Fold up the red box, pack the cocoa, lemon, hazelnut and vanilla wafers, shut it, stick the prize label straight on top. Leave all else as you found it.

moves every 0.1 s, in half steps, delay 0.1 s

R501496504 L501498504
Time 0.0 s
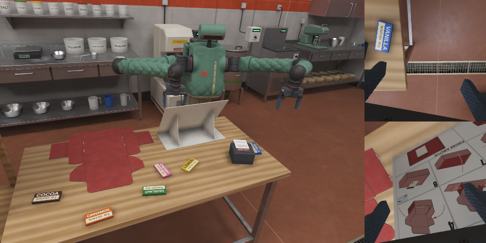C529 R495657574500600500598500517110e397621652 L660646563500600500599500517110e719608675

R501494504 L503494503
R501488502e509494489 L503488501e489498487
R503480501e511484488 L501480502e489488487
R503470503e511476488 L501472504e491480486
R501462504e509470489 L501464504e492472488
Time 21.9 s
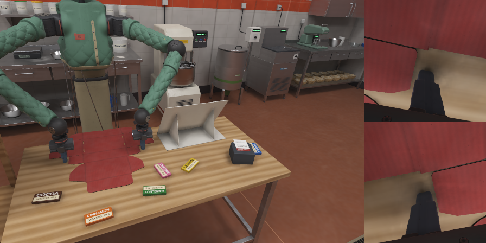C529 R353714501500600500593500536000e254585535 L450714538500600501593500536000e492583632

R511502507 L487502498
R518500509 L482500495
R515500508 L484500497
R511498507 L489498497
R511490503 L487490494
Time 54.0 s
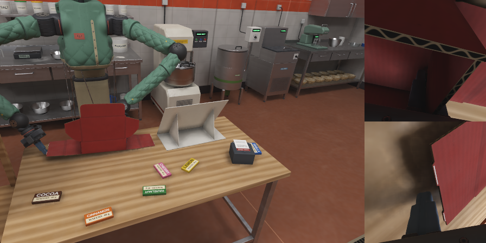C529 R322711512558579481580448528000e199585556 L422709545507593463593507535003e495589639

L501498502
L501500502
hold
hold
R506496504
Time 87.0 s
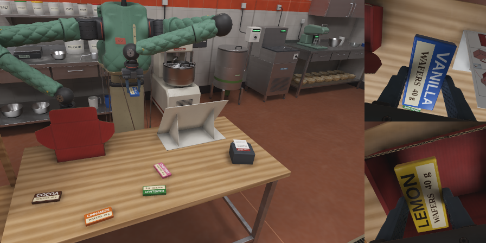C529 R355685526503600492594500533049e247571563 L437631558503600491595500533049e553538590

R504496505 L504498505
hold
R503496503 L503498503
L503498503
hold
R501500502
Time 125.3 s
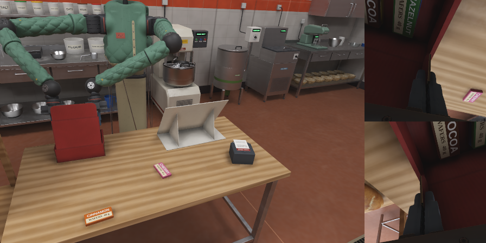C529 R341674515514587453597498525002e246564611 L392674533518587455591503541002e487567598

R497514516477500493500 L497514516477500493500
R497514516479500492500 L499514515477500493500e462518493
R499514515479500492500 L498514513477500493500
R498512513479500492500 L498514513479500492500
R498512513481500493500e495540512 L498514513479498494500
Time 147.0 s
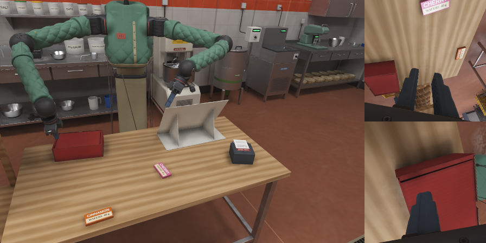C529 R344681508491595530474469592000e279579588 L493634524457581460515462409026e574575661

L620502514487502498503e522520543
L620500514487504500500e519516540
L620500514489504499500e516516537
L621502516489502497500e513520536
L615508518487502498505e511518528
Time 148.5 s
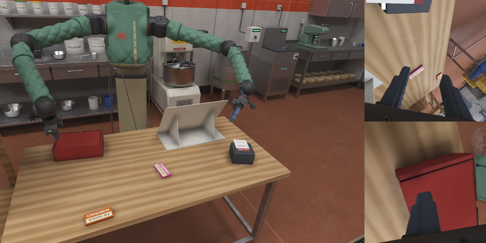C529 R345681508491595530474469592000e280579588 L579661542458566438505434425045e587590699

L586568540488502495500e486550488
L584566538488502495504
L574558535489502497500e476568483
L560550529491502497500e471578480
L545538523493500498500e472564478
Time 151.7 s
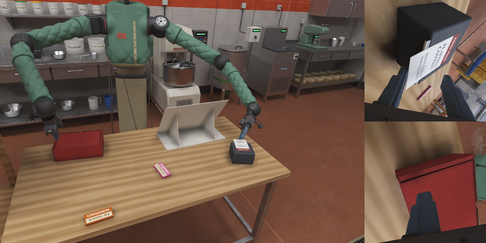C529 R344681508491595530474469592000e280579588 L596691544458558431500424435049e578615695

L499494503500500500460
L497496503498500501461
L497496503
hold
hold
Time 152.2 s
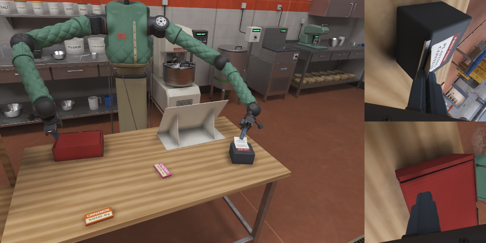C529 R344681508491595530474469592000e280579588 L596691544458558430501423436000e578616695

hold
hold
L499480498
L498464494
L499452492499500498500
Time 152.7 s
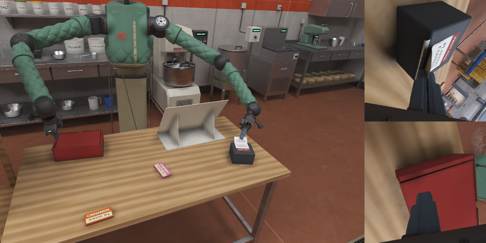C529 R344681508491595530474469592000e280579588 L596689543457558431501423436000e579614696

L497450490
L498440488e500482473
L496432487e502476472
L488420489
L469414489
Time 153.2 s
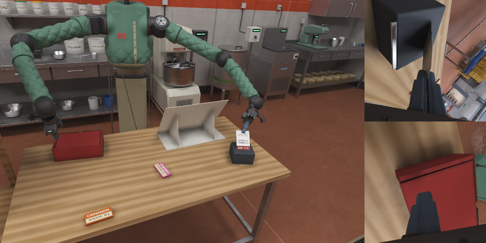C529 R344681508491595530474469592000e280579588 L596676540458558430500423436000e581608696

L435424487500498500500
L400438482500496500500e505478488
L381450482500496500500e503478482
R496498501 L383452481e498484475
L380454480500498500500e495490470
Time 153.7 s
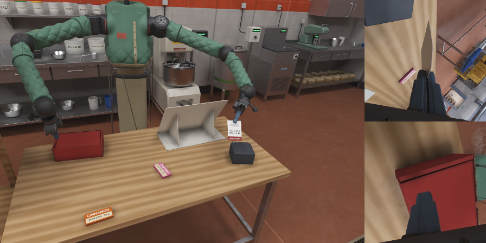C529 R344681508491595530474469592000e280579588 L574658535460558430502424436000e585597698

L380454480500496500500e493488466
L384454480500496500500e492486461
L380452480e489486451
L378452480500496500500e487488445
L378452480e483492440
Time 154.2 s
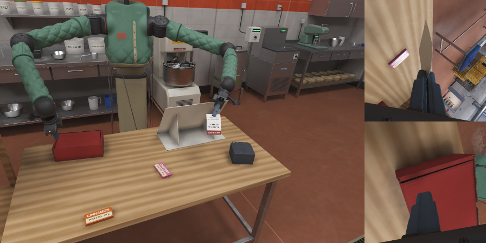C529 R344681508491595530474469592000e280579588 L542646529462559428504424436000e585591692

L380454480501496502500e480496437
L378454480
L381454482500498500500
L381452482500496500500
L381456482500496500500
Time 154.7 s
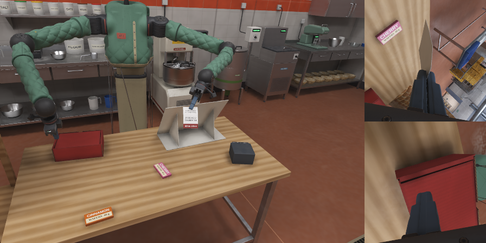C529 R344681508491595530474469592000e280579588 L513636524464558427506424436000e581589681

L375460483500496500500e460512420
L376468487500496500500
L375480492500496500500
L374500499500496500500
L375514504
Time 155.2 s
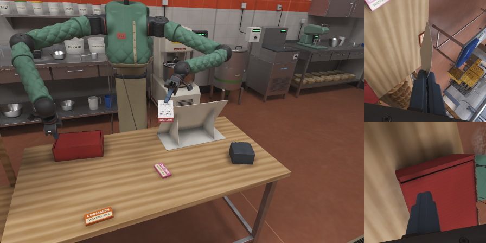C529 R344681508491595530474469592000e280579588 L481627519467559426508424436000e572593664

L380526511500496500500
L379534516e435550435
L381538515500496500500e432552438
L383540516e427556442
L383540516500496500500e423558445
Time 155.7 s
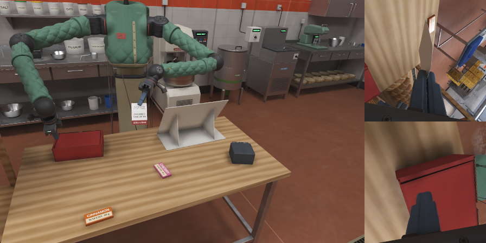C529 R344681508491595530474469592000e279579588 L444636522470559425511424436000e554608646

L385540516e417556445
L383540516498496501500e414556448
L383540516498496501500
L383538516500496500500
L382540519500496500500
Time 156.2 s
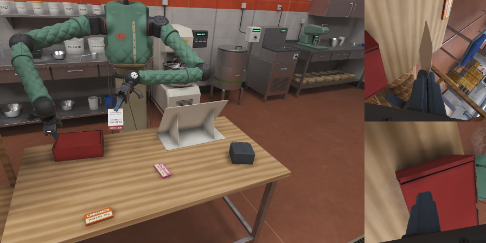C529 R344681508492595530474469592000e279579588 L412648525472558424513424437000e532623634

L386538518
L383542516500496500500e396544464
L385538516
L388538517498496501500
L398534516
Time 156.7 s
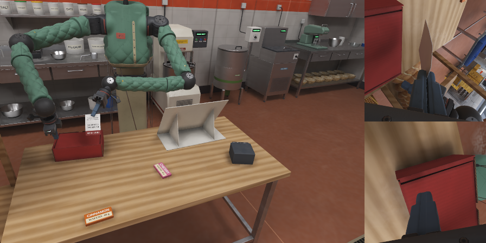C529 R344681508492595530474469592000e280579588 L383658529475559423515424437000e511633627

L414528513500498500500
L440518511500498500500e436512485
L464508507
L485502505
hold
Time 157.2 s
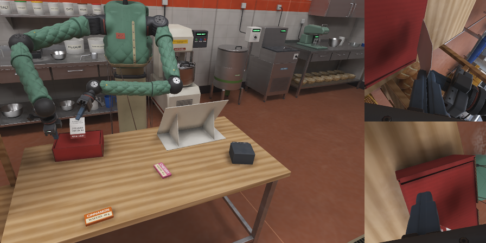C529 R344681508492595530474469592000e280579588 L362666531476558422516423438000e491640624

hold
hold
hold
hold
L503496503
L506496504
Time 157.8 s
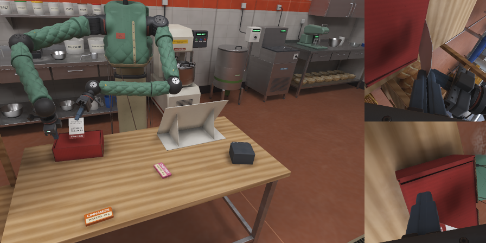C529 R343681508492595530474469592000e280579588 L362666531476558422516423438000e492640624

hold
hold
hold
R501496502 L501524502500498500500
R500498500500502500500 L498548501
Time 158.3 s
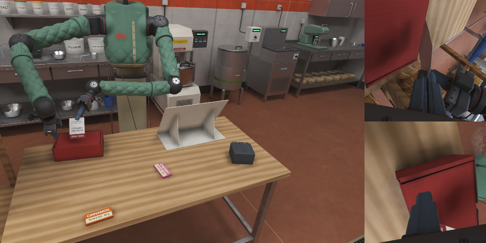C529 R344681508492595530474469592000e280579588 L363668531477558422517424438000e491641624

L497550505500498500500
L499538509
L500528513
R506496506 L499526515
R533502517497500499500e528508489 L499524515
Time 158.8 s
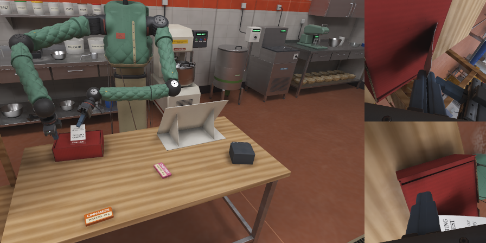C529 R344681508492595530475469592000e280579588 L362679533477559422517424438000e490646628

R559508527496500499500 L498522513
R570512530494500500500 L499522511
R566514529496500499500 L499522509e489506499
R559518527496500499500 L500516506
R547524523497500499500e538524488 L499508504
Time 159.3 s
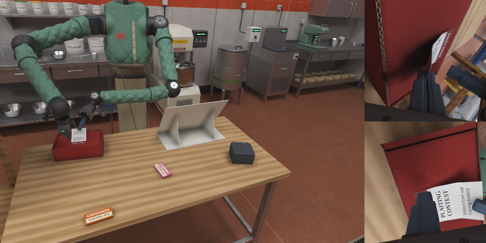C529 R359685514492596526475473593000e283580586 L361685535477558422517424438000e489649630

R535528518e540524487 L499504504
R523526512
R515522508
R506516504
R501508502
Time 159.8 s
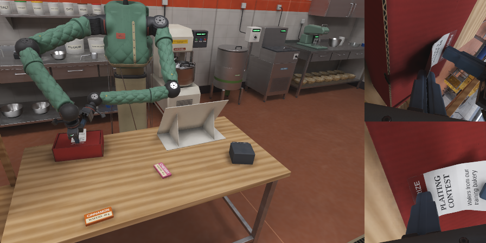C529 R366692517493596525475474593000e288584585 L361687535477558422517424438000e489649630

hold
hold
L501498504500500500518
hold
hold
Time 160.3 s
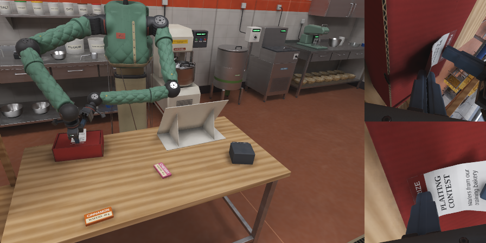C529 R366692517493596526475473593000e289584585 L361687535477558422517423438003e489649630

hold
L506488511
L511476528
R501500504496500499500 L516466543
R501490504491500497500 L520462550
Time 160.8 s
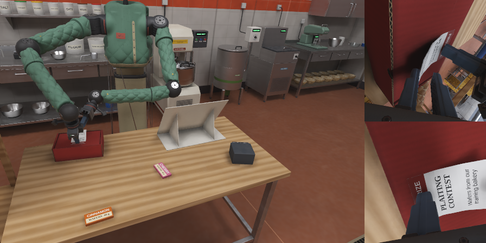C529 R366692516493597524475475593000e288584585 L363683541477558422517423438018e492650631

R499482509484500495500 L537460549500500500509
R497478518475500493500 L560462550e562488516
R493488525470500493500 L580462552500500500512e579484523
R495508531475500493500 L584464551e581484529
R496520527482500495500 L585466548500500500508e581482531
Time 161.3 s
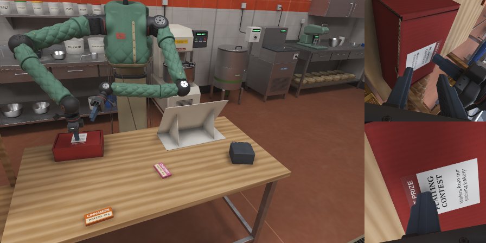C529 R365691521499600504474496596000e275580590 L379673554477558422517424438036e511647638

R499520511 L584466545e577480532
R501514502 L584468545500500500509e577478536
L584468547e580476540
R497500509 L577470543500500500505e571476538
R492486521 L564474536e558478532
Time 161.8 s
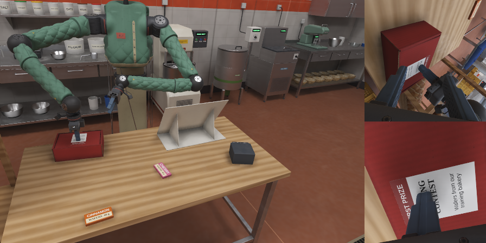C529 R364693523500600500474500597000e273581592 L401665566477558422517424438058e532641648

R489482533 L549478528
R491494537 L530484522
R495508529 L519488513
R499514515e515512493
R501512504e517510493 L504498501500500500503
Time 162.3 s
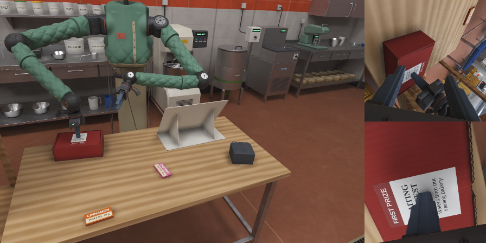C529 R362693529500600500474500596000e269580594 L409662571477558422517424438058e540639653

Re515510493
R501498508
R497484522
R493482532
R492494534
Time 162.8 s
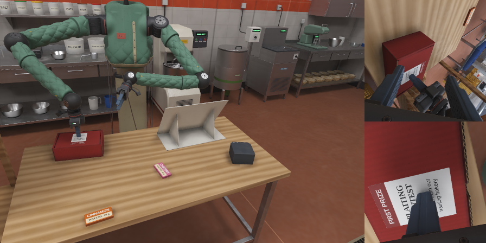C529 R361691533500600500474500597000e267579595 L409662570477559422517424437061e540638653

R494508527
R497514516
R502512506
R503506501
hold
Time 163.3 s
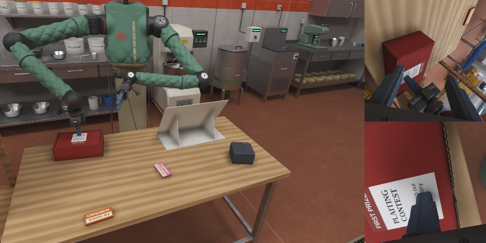C529 R360693536500600500474500597000e265580596 L409662570477559422517424438061e540638653

L501498502
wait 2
R501470502e503488497
R496434499500500500510e496470499
R478418490e482462508
R454422481500500500522
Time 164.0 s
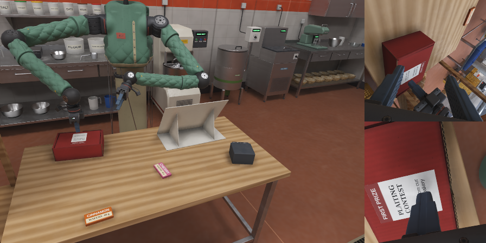C529 R358683535500600500474500596010e262574598 L409662570477559422517424437061e540638653

R430436472
R419452465500500500513
R414456460e471486522
R414458460500500500513e476484518
R416458462e481488514
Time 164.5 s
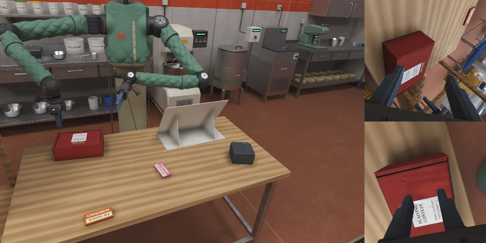C529 R339671526500600500474500596045e252569605 L409662570477559422517424438061e540638653

R418456461500500500509e482492516
R429460468
R440468475498500501503
R457482484
R475484489
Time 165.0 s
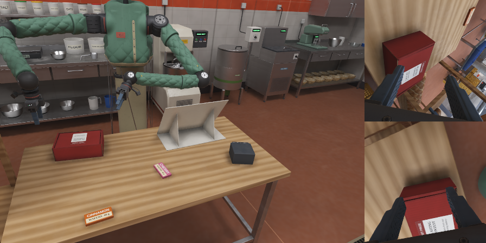C529 R319662517501600500474500597060e244565612 L409662570477559422517424438061e540638654

R491492497501500502500
R498494501
hold
hold
hold
hold
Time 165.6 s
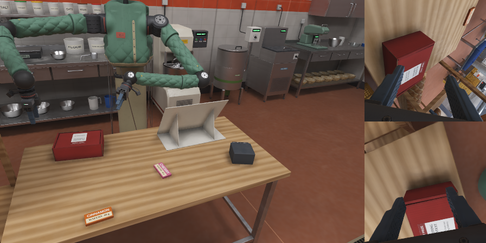C529 R317660516500600500474500596060e244565612 L409662570477559422517424438061e540638654

R503496503
R506496504
hold
hold
hold
hold
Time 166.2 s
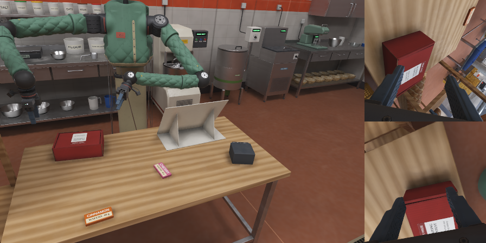C529 R317660516500600500474500596060e244565612 L409662570477559422517424438061e540638654

hold
hold
hold
hold
hold
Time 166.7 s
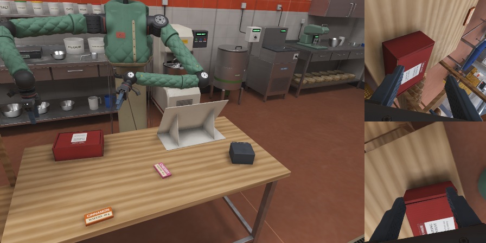C529 R317660516500600500474500596060e244565612 L409662570477559422517424438061e540638654

hold
hold
hold
hold
hold
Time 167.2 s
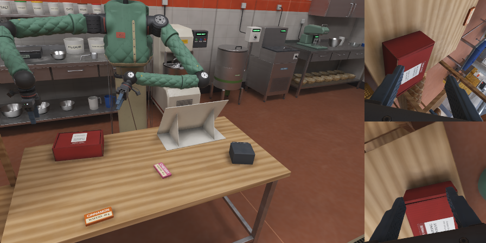C529 R317660516500600500474500596060e244565612 L409662570477559422517424438061e540638654

done
